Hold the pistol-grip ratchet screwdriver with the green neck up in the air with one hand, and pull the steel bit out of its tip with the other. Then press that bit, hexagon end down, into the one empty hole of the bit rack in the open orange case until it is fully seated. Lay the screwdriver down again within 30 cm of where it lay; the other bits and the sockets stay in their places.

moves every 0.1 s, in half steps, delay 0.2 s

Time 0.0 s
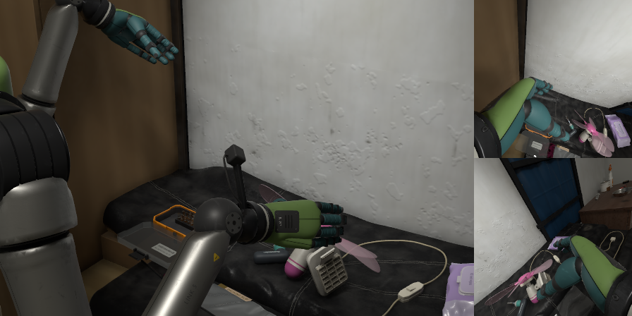C525 R526653523518548586598493483096t515488623i521606624m504606625r487607622l472604602e453673422 L460611625573561469480475405096t515512623i521394624m504394625r487393622l472396602e385650593

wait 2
Ri501500500r500489501l500498501
Ri502500500m501500500r500458494l502476507
Ri502500500m502500500r502437467l506446496
Rm502500500r503450448l507439468
Rl505462455
Rl501489465
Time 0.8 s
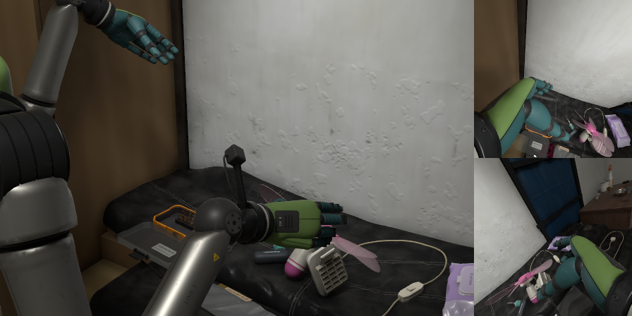C525 R526653523518548586598493483096t515488623i523605624m505606625r488562613l474576609e453673422 L460611625573561469480475405096t515512623i521394624m504394625r487393622l472396602e385650593

Rl500500486
Rr500501495l501500495
Rl501501497 Lm500502500
Rr500500498l501500499 Li498500500m500519499r500511501l500502501
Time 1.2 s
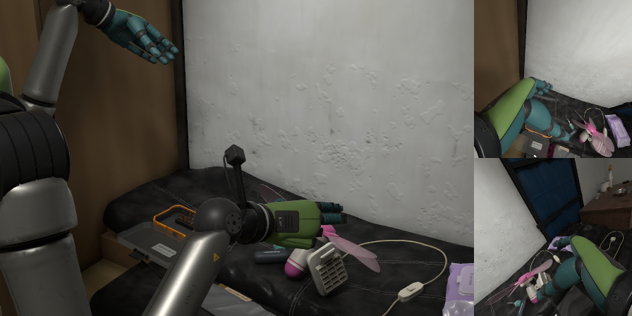C525 R526653523518548586598493483096t515488623i523606624m506606625r490539571l478538563e453673422 L460611625573561469480475405096t515512623i521394624m504394625r487393622l472396602e385650593

Rr500500499l500501499 Li496500500m500544485r500542494l502524507
Li495500500m502555462r502563467l506554496
Lm502540457r503550448l507561468
Li498500500m502517470l505538455
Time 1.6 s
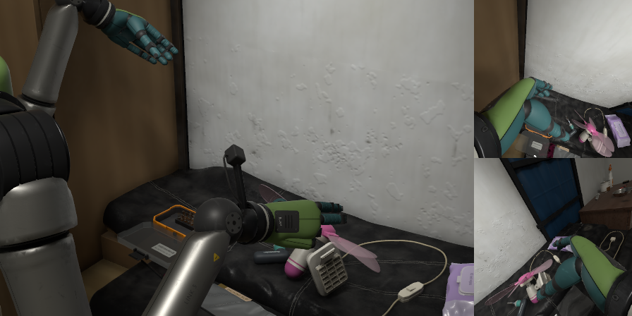C525 R526653523518548586598493483096t515488623i523606624m506606625r490540567l479538561e453673422 L460611625573561469480475405091t515512623i519395624m504417622r487411622l472403606e385650593

Lm501504487l501511465
Lm500501494l500499487
Ri500498501 Li500501500m500500495r500499495l500498494
R500500500498498498500t500506501i500491501m500494500 L504500496t500494501i500506501
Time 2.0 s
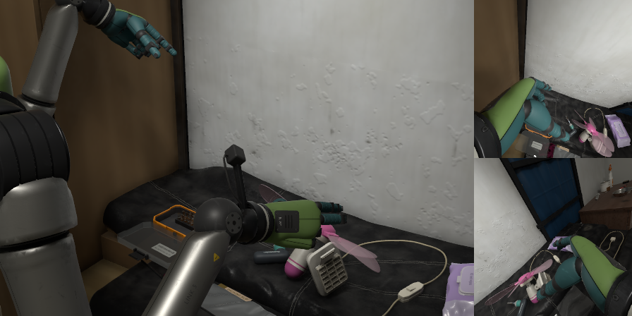C525 R526653523518548586598493483096t515488623i523606624m506606625r490540566l479539560e453673422 L460611625573561469480475405072t515512623i516395624m506456579r490460571l479463566e385650593

R500500500496496496500t500511501i500486501m500488500 L507500488t500489501i500511501
R498500502494492492500t500512501i501488500m500488500 L513500479502502500500t500488501i500514501r500500499
R494502504489488487500t500513500i501490500m500488500 L519500471502504500500t500487500i500514500
R490504507485484483500t500505500i500496500m500495500 L524500465504506500500t500488500i500513500
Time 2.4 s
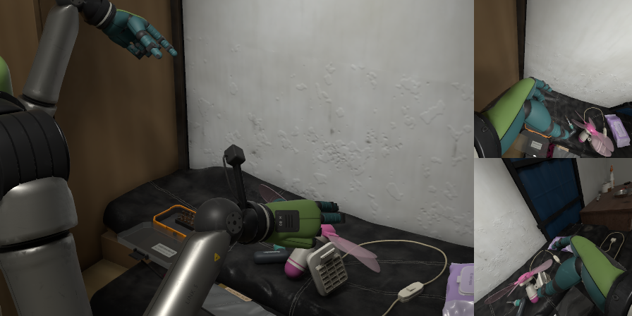C525 R526653523518549585598491485089t515494624i523596626m506600625r490540566l479539560e454672421 L461611623573561469480476405062t515506624i516402625m506456574r490459566l478461560e385650592

R488506509481480481500t500506500i500497500m500495500 L528500459506510500500t500487500i500513500
R485510511479478479500t500505500m500498500 L532500454510512499500t500487500i500512500
R481512513479478479500t500515500i500494500m500494500r500500498l500500498 L535500448512516499500t500489500i500512500
R477514515481478477500t500503500i500499500m500498500r500500499l500500499 L535500446512518497500t500491500i500512500
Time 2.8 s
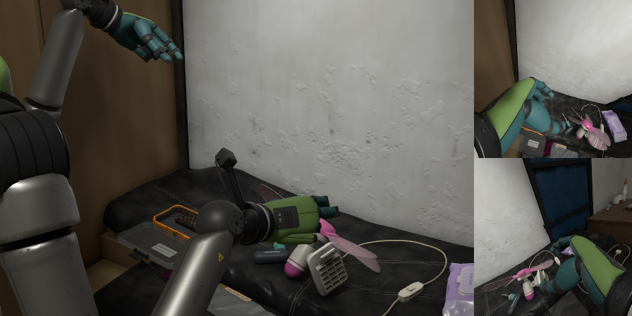C525 R524654524514557581598478498069t515504624i524587626m506590625r490540566l479539560e460669416 L466611616571562468476479405038t515491624i516419625m506456574r490460566l478461560e388651590

R473518517481478477500t500497500i500501500 L535500448514520497500t500491500i500511500
R469522520481478479500r500500501l500500501 L535500450514522499500t500491500i500505500
R467524522479476479500e531478488 L535500450514522499500t500496500
R465526524479478479500e532480494 L534500452514522497500t500492498i501510497m500500499r500500499l500500499
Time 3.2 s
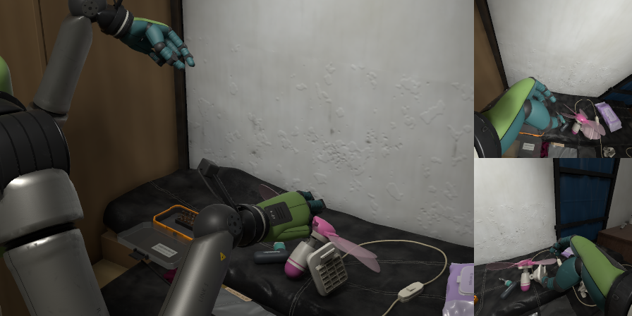C525 R519658527512566574591463518060t515511624i524585626m506586625r490540565l479539559e465664411 L473611604568565465463488408018t515478624i516434625m506457574r490460566l478461560e391652588

R465528526481478479500 L532500452516522497500t500498500i500502500m500500501r499500500
R463528530481478477500 L532500452516522499500t500496499i500503499m500500501r499500500
R463530530479478477500 L533498450514522499500t501485496i502512496m500500498r500500498l501500498e501486514
R462532534479478479500 L533500450514522497500t500499501i499498501m500500499r501500500l501500500e497482522
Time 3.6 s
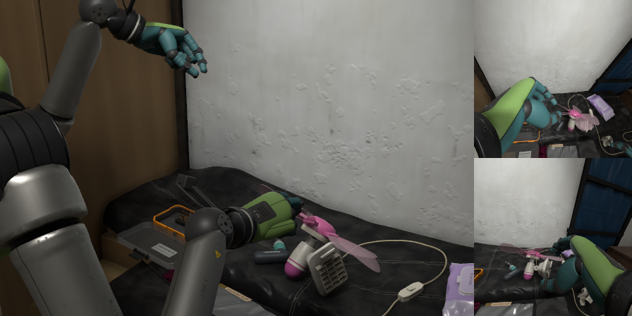C525 R511664532511575565579454540064t515508624i524586626m506586625r490540566l479539560e471661410 L481611593562568462448499414006t515470624i516442624m506457574r490460566l478460559e394652586

R464534536479478479500 L534500452514522497500t500497500i500501500e505486510
R468536538481478479500 L534500452514522499500t499507502i498491502m500500501
R470536538481476479500 L534498452516522499500i499495501m500500501
R470534540481478479500 L533498450516522497500e514484505
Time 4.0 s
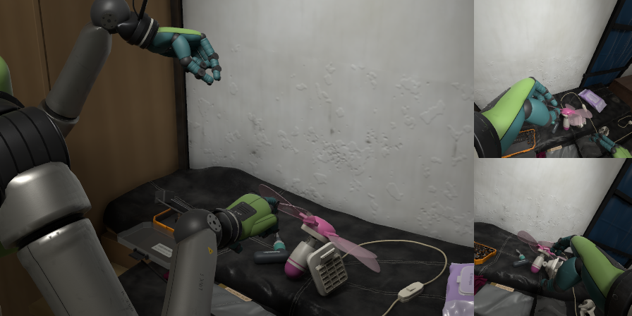C525 R503671539515583554563450559064t515508624i524586626m506586625r490540566l479539560e476660414 L488611582556572460435508425000t515465624i516443624m506457573r490460565l479461559e395649588

R472534543479478479500 L533498450514522497500e509476518
R476534547479478479500 L532500452514520497500e513478511
R482534547481478479500 L534500452514520497500
R486534549481478479500 L532500452514520497500e522480501
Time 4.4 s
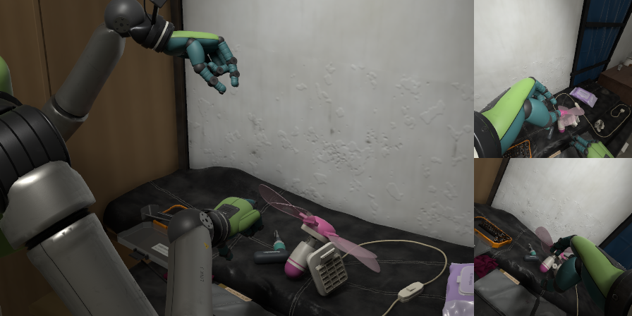C525 R497679548520587545543451576064t515508624i524586626m506586625r490540566l479539560e481661423 L495611571550577460423517438006t515469624i515438625m506456574r491460566l479461559e399645590

R491534553479478479500 L528500459514518499500e515472515
R497532554479478479500 L522500467510516499500e511472513
R503532554481478479500 L521498471508514500500
R511528556481478479500 L517498475506510498500
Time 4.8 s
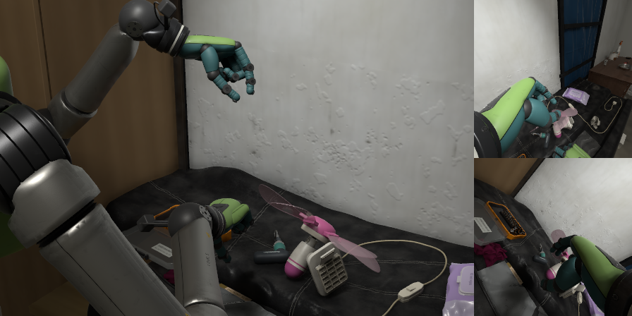C525 R494687558528589535522459588064t515508624i524586626m506586625r490540566l479539560e487660435 L502611562545580461416524452006t515469624i515438625m506456574r491460566l479461559e403640591

R517528559481478479500 L511500481506508498500e506486506
R521524557481480481500 L506500492e499486512
R521520549483482483500 L502500498
R520514537489486487500
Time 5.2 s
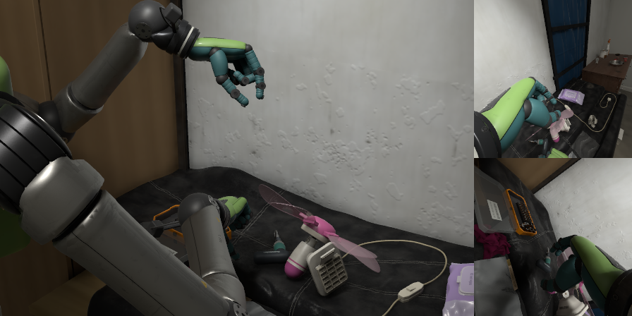C525 R497693570538588527500471596064t515508624i524586626m506586625r490540566l479539560e493656450 L505611556542582462412527461006t515469624i515438625m506456574r491460566l479461559e406636592

R515508525493490490500
R507504514496494496500
hold
R500500500500500500500
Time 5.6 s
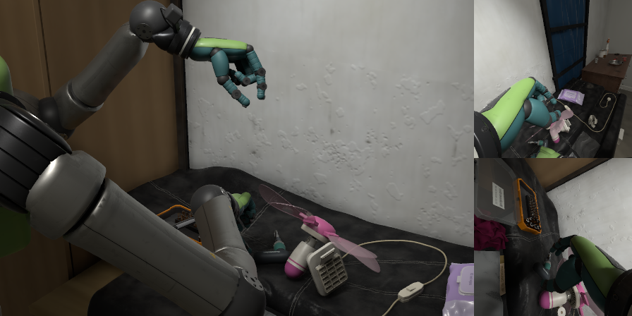C525 R501697579545586523486481597064t515508624i524586626m506586625r490540566l479539560e497651461 L506611556542582462412528461006t515469624i515438625m506456574r491460566l479461559e405636593

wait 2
R502502500t500501500m500499500
R506514504t500506500i500494500m500494500
R512526507t500512500i500489500m500488500
R521542513t500512500i500489500m500488500
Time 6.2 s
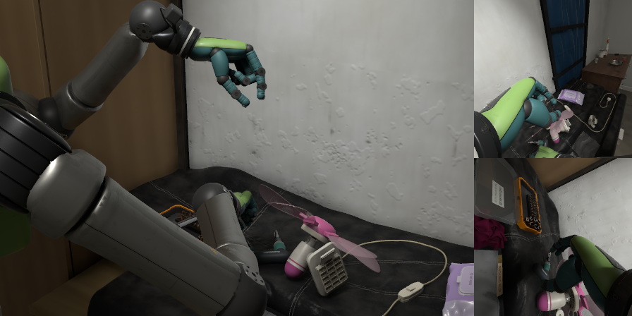C525 R501697580545586523486482597064t515508624i524586626m506586625r490540566l479539560e497651461 L506611556543582462412528461006t515469624i515438625m506456574r491460566l479461559e405636593

R529554517t500511500i500488500m500488500
R531552516t500510500i500487500m500488500
R527542513t500510500i500487500m500488500
R520532509t500509500i500493500m500494500
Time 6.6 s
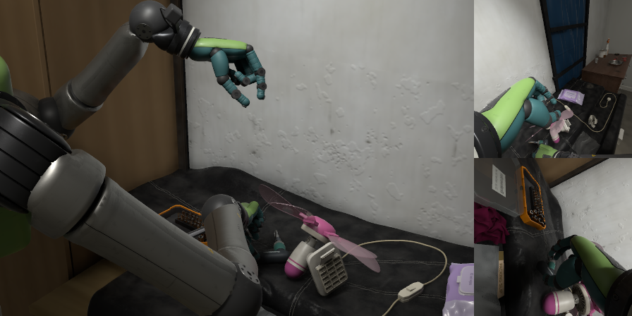C525 R506706582545586523486482597038t515520625i524573626m506573625r490540566l479539560e495652465 L506611556543582462412528461006t515469624i515438625m506456574r491460566l479461559e405636593

R514520505t500504500i500500499m500496500
R508510502t501512496i499494497m500494497r500500499l500500499
Rt503524491i498487496m500488494r500500497l501500497
Rt504530488i497484495m499485493
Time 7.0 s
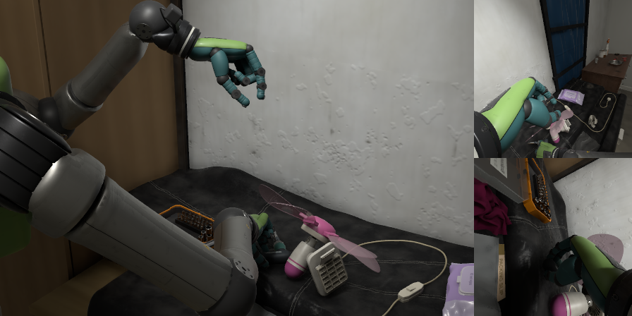C525 R510712584545586523485481597022t514527625i524564626m506564626r490540566l479539560e493652468 L505611556543582462412528461006t515469624i515438625m506456574r491460566l479461559e405636593

Rt505532487i497484495m499484493r500500497l501501497
Rt505533486i497484494m499484492r500500497l501500497
Rt505532487r500500497l500500498
Rt505530488i498484494m500484493r500500497l500500498
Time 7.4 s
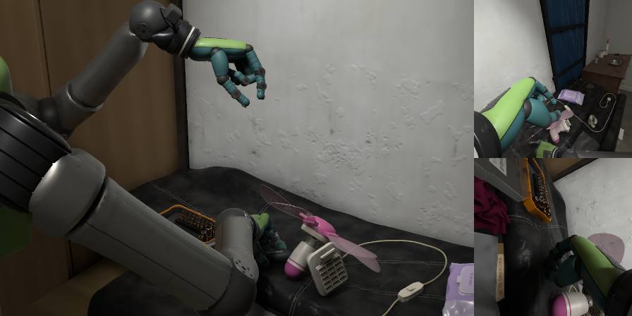C525 R510713585545586523485481597019t514529624i523562625m506563625r490540563l479539557e493652468 L505611556543582462412528461006t515469624i515438625m506456574r491460566l479461559e405636593

Rt505529488m500485493r500500497l500500498
Rt504527489i499486495m500486494l500501498
Rt504526490r500501498l500501498
Rt504525491i498487496m499487495
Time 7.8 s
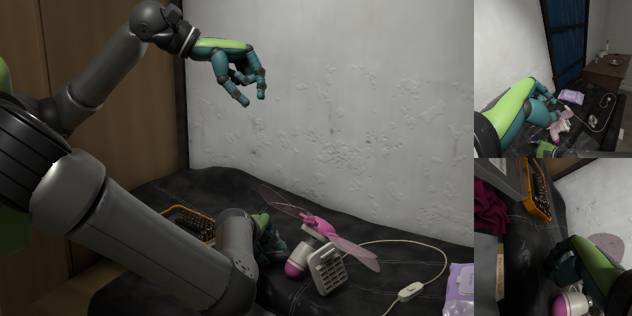C525 R511713585545586523485481597019t515529624i523562625m506563625r491540559l479539553e493652468 L506611556543582462412528461006t515469624i515438625m506456574r491460566l479461559e405636593

Rr499501499l500501499
R500506498r499501499l502498502
hold
hold
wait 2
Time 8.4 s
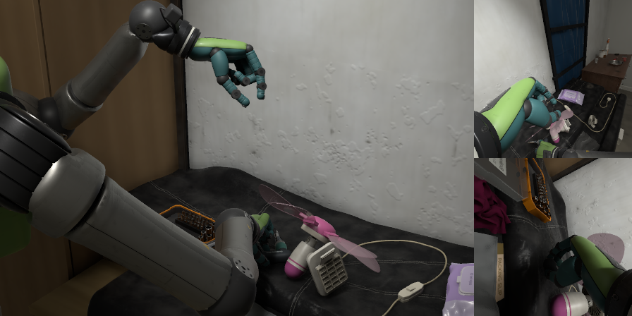C525 R510713585545586523485481597019t515529624i523562625m506563625r490541557l480538553e493652468 L505611556543582462412528461006t515469624i515438625m506456574r491460566l479461559e405636593

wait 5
R498500498
R492494496
R478482493
R461466488e505502480
R447456479e505504472
R436450469502502498500e498510464
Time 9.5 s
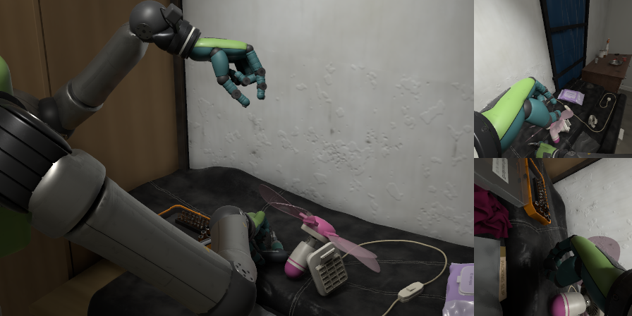C525 R507710583545586523486482597019t515529624i524563626m506563626r490541557l480538553e493653467 L506611556543582462412528461006t515469624i515438625m506456574r491460566l479461559e405636593

R436448461506502496500e490518454
R442448455510504495500e483524447
R453454448516508491500e473530439
R461460448523510489500e465534434 L500500498500502500500
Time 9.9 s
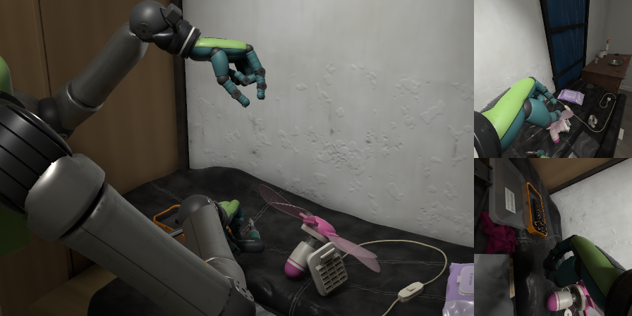C525 R494699576547585525486479597019t516529624i524563626m506563626r490541557l480538553e493655459 L506611556543582462412528461006t515469624i515438625m506456574r491460566l479461559e405636593

R469462448527512487500 L500502496502504500500
R475464445529512484500 L502504492506506500500
R481464443529512482500 L503506486508512500500
R485466441529514482500 L505510478512516499500
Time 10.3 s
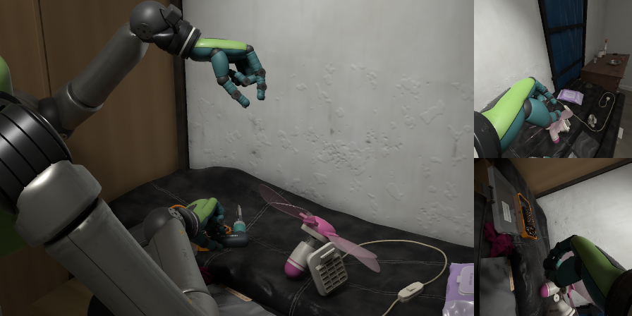C525 R487690565556575535492463592019t516529624i524563626m506563626r490541557l480538553e486662445 L506611555542583462411528463006t515469624i515438625m506456574r491460566l479461559e405636593

R489466438531514484500 L505514472516522499500
R495466438531514484500e446510431 L504516468518526499500
R501468438529514482500e457500436 L506518466520528497500
R505468440529514482500 L508518462522530497500e507478512
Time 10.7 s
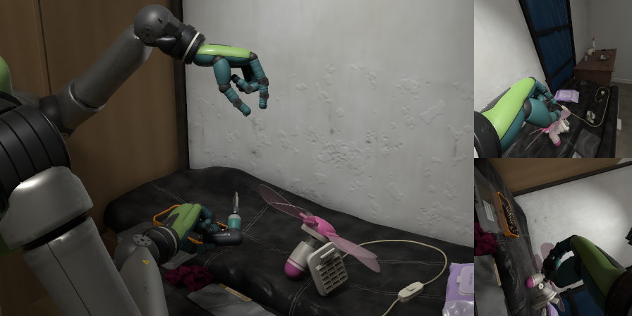C525 R484681552567559544496443582019t516529624i524563626m506563626r490541557l480538553e472668429 L506614550537586465407531479006t515469624i515438625m506456574r491460566l479461559e406635593

R511470437531514482500 L506518462522532499500e505464520
R515470437531512482500 L506518464520530499500e509470512
R521470441529512482500 L506518462520530497500
R525472441531514482500 L506520460522530497500
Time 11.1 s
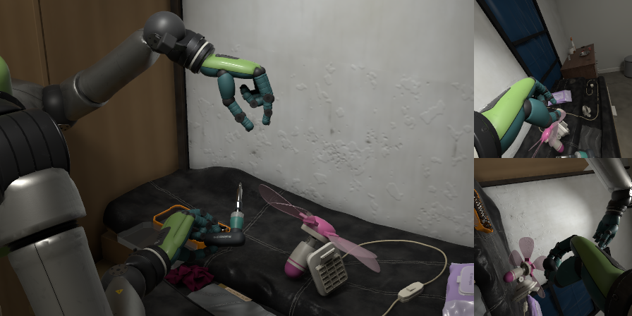C525 R486674538578540548496427568019t516529624i524563626m506562625r490541557l480538553e464667415 L507618542531591472406534506006t515469624i515438625m506456574r491460566l479461559e408630595

R531474442531514484500 L506518462520530499500
R535476446529514484500 L504518466518528499500
R534480454525512485500 L504514470516524497500
R530484462521510487500 L503512478514518497500
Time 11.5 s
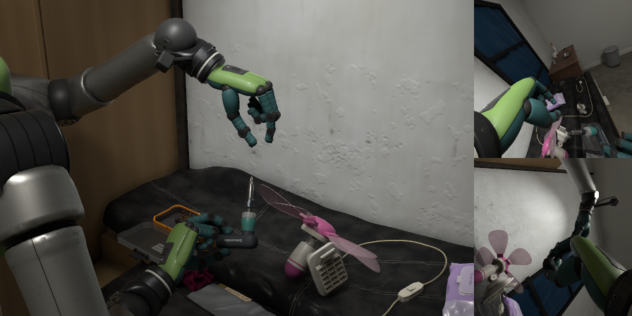C525 R492667525586519547492414550019t516529624i524563626m506562625r490541557l480538553e465662407 L509623534527594480411532532006t515469624i515438625m506456574r491460566l479461559e412626594

R525488475516508491500 L503508484508512500500
R517494483510506495500 L501506488506508500500
R508498492506502498500
R502500498 L500500500500502500500
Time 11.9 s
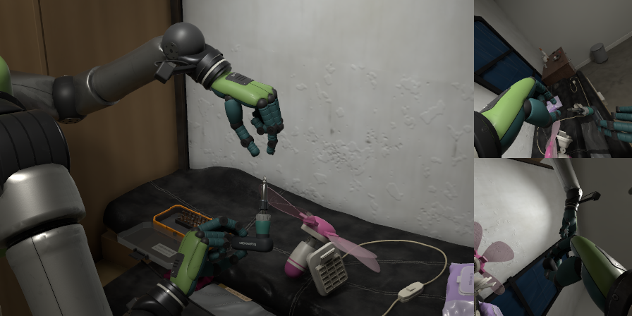C525 R499664518590506543488408538019t517529624i524563626m506562625r490541557l480538553e467660405 L509625530526595485416530546006t515469624i515438625m506456574r491460566l479461559e415625592

hold
hold
hold
L500504498
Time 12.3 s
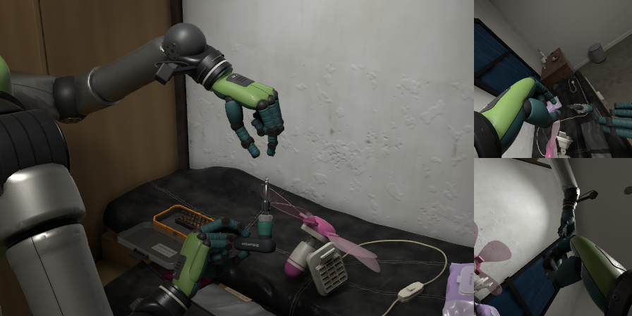C525 R499663517590504543487408536019t517529624i524563626m506562625r490541557l480538553e467660405 L509625529526595485417530548006t515469624i515438625m506456574r491460566l479461559e415624592

L502508494502500500500
L503516488
L505522484502498500500
L505526484504498498500
L505526482
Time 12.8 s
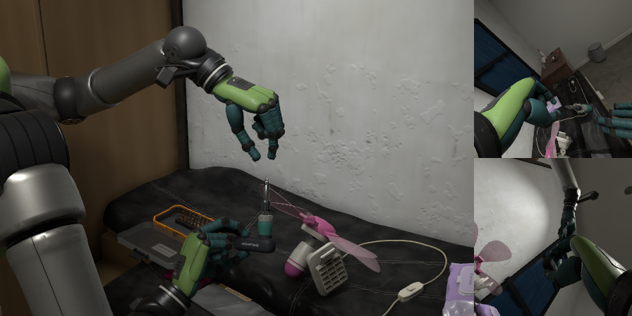C525 R499663517590504542487408536019t517529624i524563626m506562625r490541557l480538553e467660405 L510627528526596486417529548006t515469624i515438625m506456574r491460566l479461559e415625591

L503524484502500500500
L503522488502500500500
L501520490
L500516492
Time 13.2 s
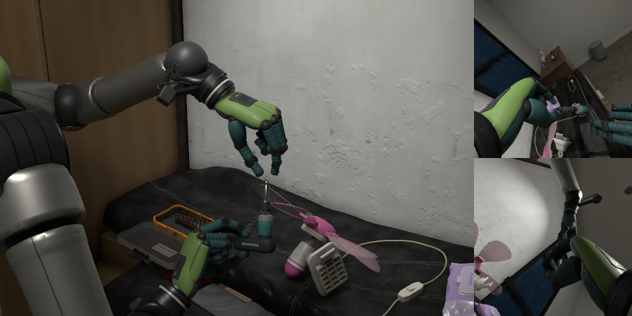C525 R499663517590504542487408536019t517529624i524563626m506562625r490541557l480538553e467660405 L511633524527596488417529548006t515469624i515438625m506456574r491460566l479461559e416628589

L498510496
L500506498
L500504500
hold
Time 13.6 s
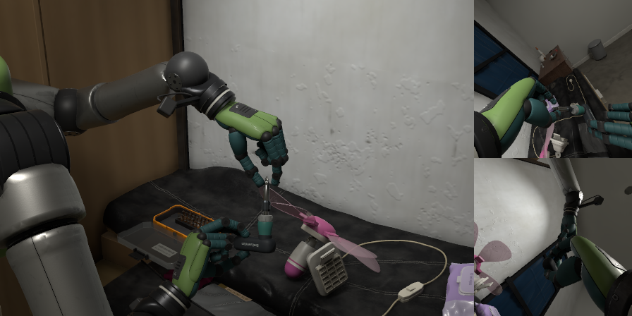C525 R499663517590504542487408536019t517529624i524563626m506562625r490541557l480538553e467660405 L511636523527596489417529548006t515469624i515438625m506456574r491460566l479461559e416630588

hold
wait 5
Lt500495500i500504500
hold
Li500504500
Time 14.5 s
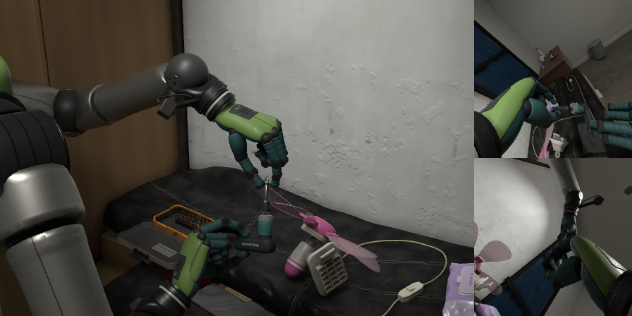C525 R499663517590504543487408536019t517529624i524563626m506562625r490541557l480538553e467660405 L511636523527596489417529548006t515469624i515438625m506456574r491460566l479461559e416630588

Lt500496500i500504500
Lt500496500i500504500
Lt500498500i500505500
Lt501497499i501504499
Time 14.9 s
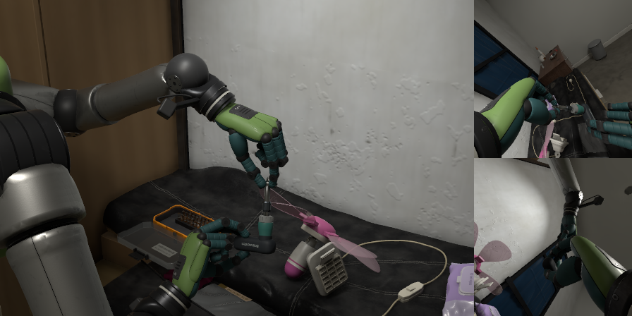C525 R499663517590504542487408536019t517529624i523563626m506562625r490541557l480538553e467660405 L511636523527596489417529548000t515464624i516443626m506456574r491460566l479461559e416630588

L500502500t501493497i501508496m500500497r499500498l500500498
Lt501491497i501508496r500500497
Lt501489497i502509497m500500497r500500497l500500497
Lt501490497m500500497r500500497
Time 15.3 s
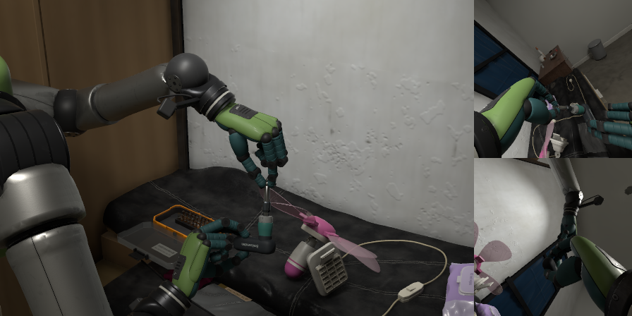C525 R499663517590504542487408537019t517529624i523563626m506562625r490541557l480538553e467660405 L511636523527596489417529548000t515463624i516445625m506456573r490460565l479460558e416630588

Li502510497m500500497r500500497l501499498
Li501511496m500500497r500500497l501499498
hold
Lm500500497r500500497l500500498
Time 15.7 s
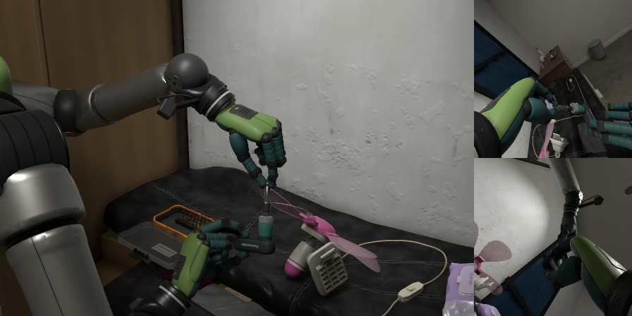C525 R499664517590504542487408537019t517529624i523563626m506562625r490541557l480538553e467660405 L511637523527596489417529548000t515461624i517445626m506456569r490460561l479460555e416630588

Lt502485494i503517493m500500497r500499498l500500498
Lt503478491i504523489m500500497
Li505524489m500499497r499499499l500499498
L500500500t503481493i504520491r499499498
L500498500t503489496i502513495m500499498
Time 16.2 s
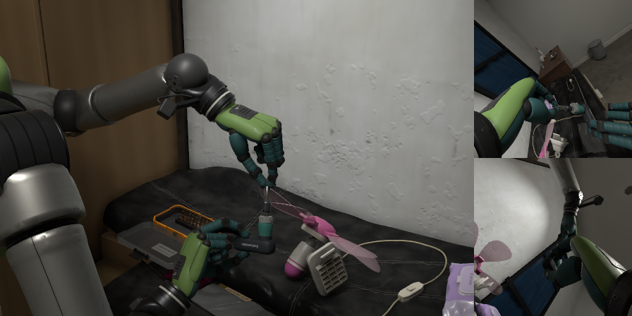C525 R499663517590504543487408537019t517529624i523563626m506562625r490541557l480538553e467660405 L511637523527596489417529548000t515461624i517445625m506456565r491459558l479459552e416630588

L500496502t502490497i502511496r500499499
L500496502r500498499
L500496502
R500500500 L500494502
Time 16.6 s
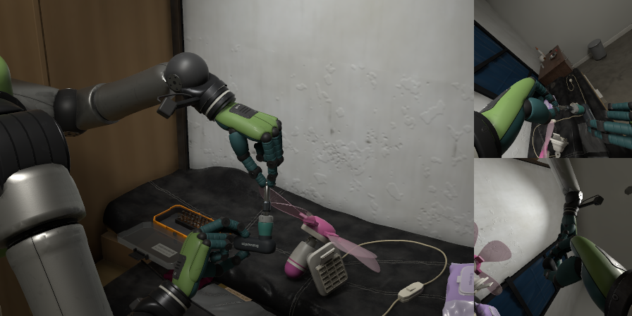C525 R499663517590504542487408536019t517529624i523563626m506562625r490541557l480538553e467660405 L511636523527596489417529548000t515462624i517445625m506455563r490458556l478458551e416630588

hold
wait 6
Lt501494498i501506498
Lt501500500i500501500
Lt500501500i500499500
